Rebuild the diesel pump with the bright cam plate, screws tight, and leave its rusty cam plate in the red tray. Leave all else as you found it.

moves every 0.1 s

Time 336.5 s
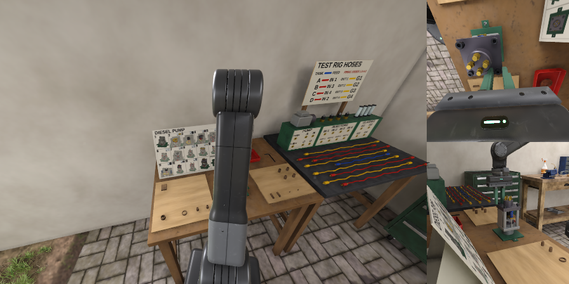C533 R538635400500600500468500595020e513520331

R500499499500447500500
R500499499500447500500
R500499499501458500500
R500499499501480501500
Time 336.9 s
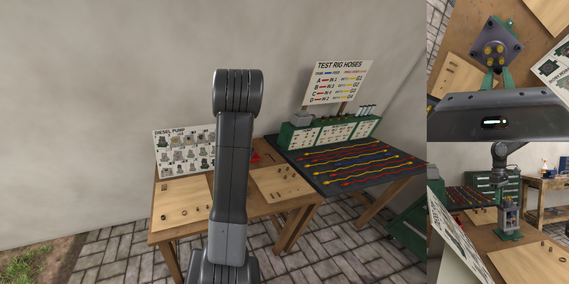C534 R536641397500600500415500553020e513526328

hold
hold
hold
R499500499500500499481
hold
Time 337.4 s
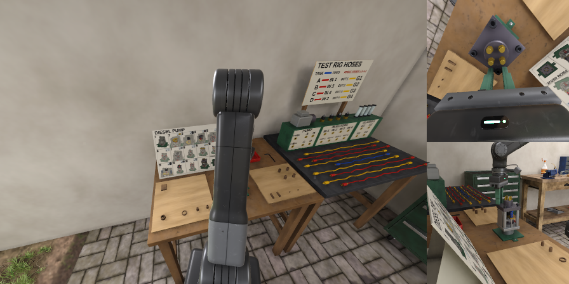C534 R536641398500600500414500552020e513526328

hold
hold
R500499499
hold
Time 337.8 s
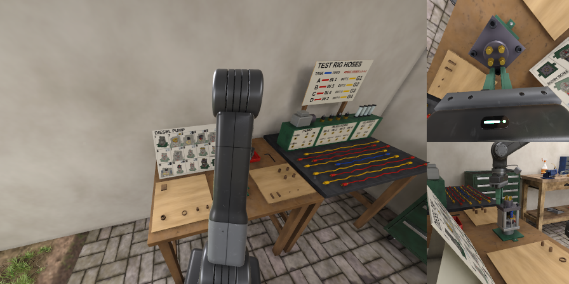C534 R536641398500600500414500552012e513526328

R500499499500513500500
R500499499500535501500
R500499499500549501500
R500499499500553500500
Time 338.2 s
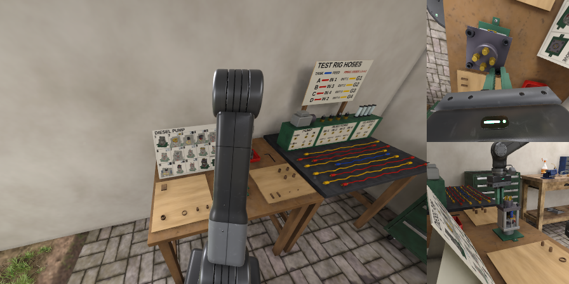C534 R536641397500600500455500589012e513526328

R500499499500554500500
R500499499500554500500
R500499499500553500500
R500499499500553500500
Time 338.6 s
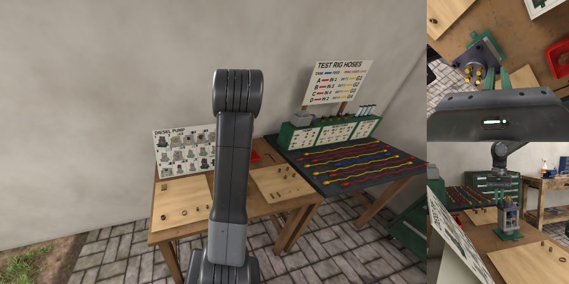C533 R537636400500600500536500593012e513520331

R500499499500554500500
R500499498500554500500
R500499498500554500500
R500499498500554500500
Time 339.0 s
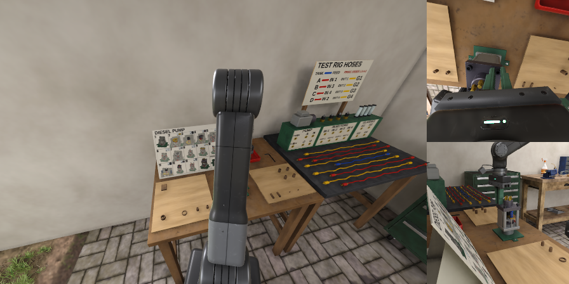C534 R536641397500600500589500546012e513526328

R500499498500554500500
R500499498500554500500
R500499498500554501500
R500499498500553501500
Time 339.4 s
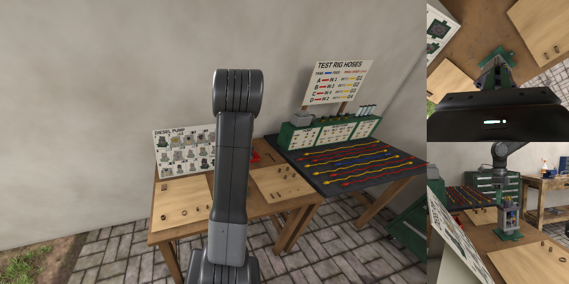C534 R536641397500600501590500456012e513526328

R500499498500553500500
R500499498499554500500
R500499498499554500500
R500499498500554500500
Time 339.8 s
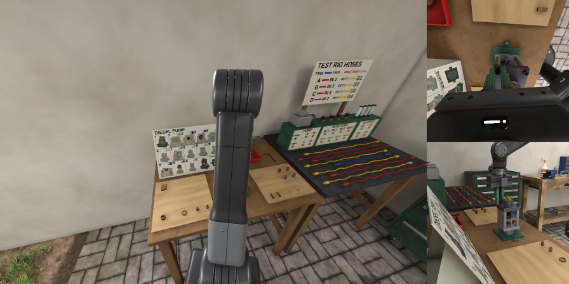C534 R536641397500600500538500408012e513526328

R500499499500554500500
R500499499500554500500
R500499499500554500500
R500499499500554500500
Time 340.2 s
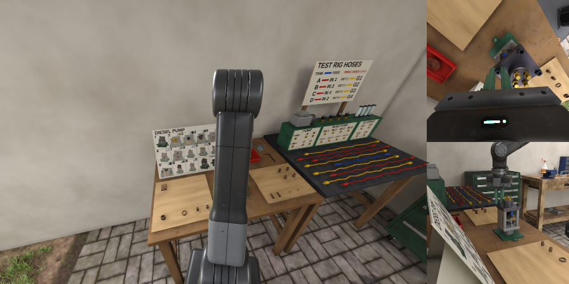C533 R538636400500600500447500415012e513520331

R500499499500553500500
R500499499500553500500
R500499499500542500514
R500499499500520500508
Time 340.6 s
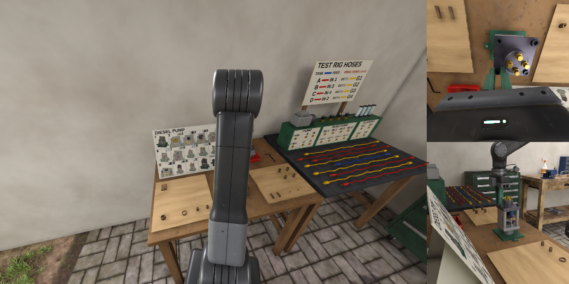C533 R538636400500600500406500467012e513520331

hold
hold
hold
hold
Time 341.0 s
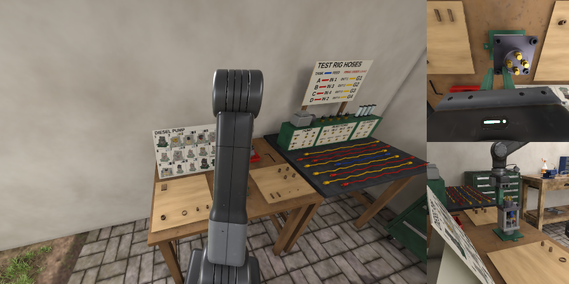C534 R536641398500600500406500467020e513526328

hold
hold
R500499499501488500500
R500499499501466500500
R500500498500451500500
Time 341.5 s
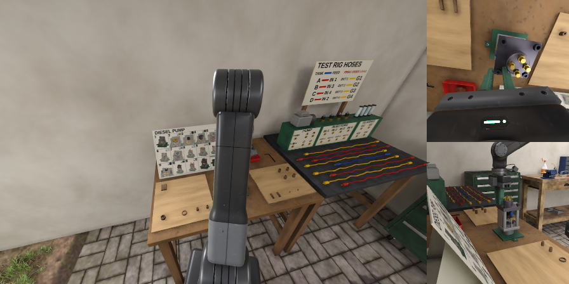C534 R537641398500600500417500445020e513526328

R499500499500446500500
R499499499500446500500
R500499499500446500500
R500499499500446500500
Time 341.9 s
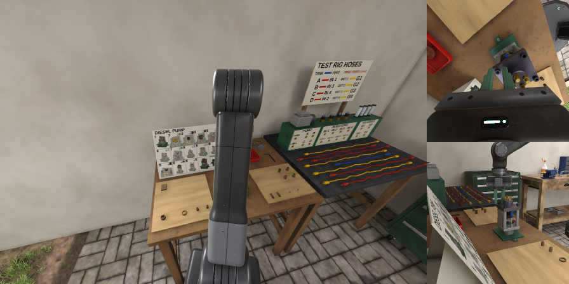C534 R536641397500600500484500401020e513526328

R500500499500447500500
R500499499500447500500
R500499499500446500500
R500499499500446500500
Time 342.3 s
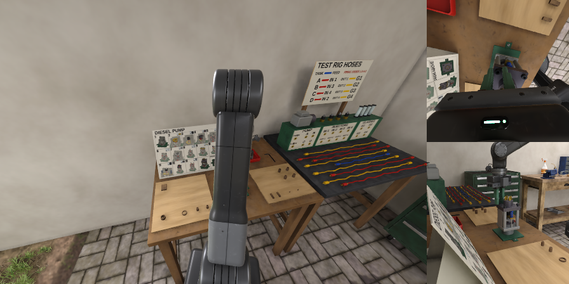C534 R536641398500600500562500422020e513526328

R500500499500446500500
R500500499500446500500
R500499499501446500500
R500499499501446500500
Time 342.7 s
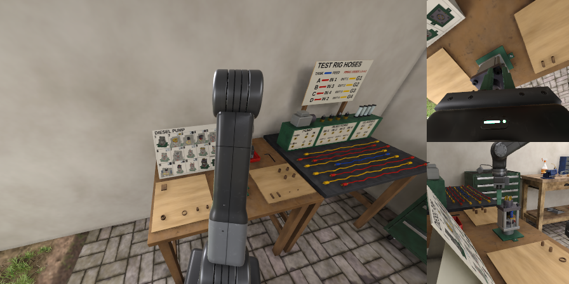C534 R537641398500600500600500493020e513526328

R500499498500447500500
R499499499500447499500
R499499499500446499500
R500500499500446500500
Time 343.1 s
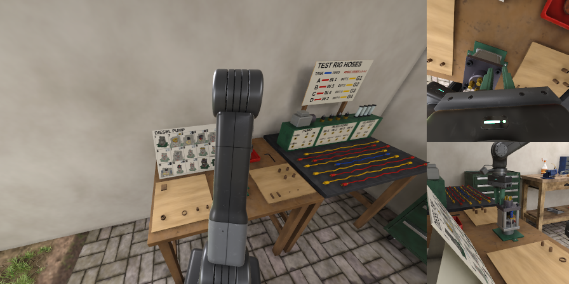C534 R536641397500600500579500561020e513526328

R500500499500446500500
R500499499500446500500
R500499499500446500500
R500499499500447500500
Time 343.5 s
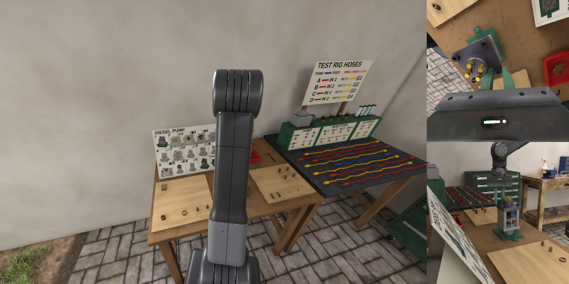C533 R538636400500600500498500600020e513520331

R500499499501447500500
R500499499501446500500
R500500499500446500500
R499500499500459500500
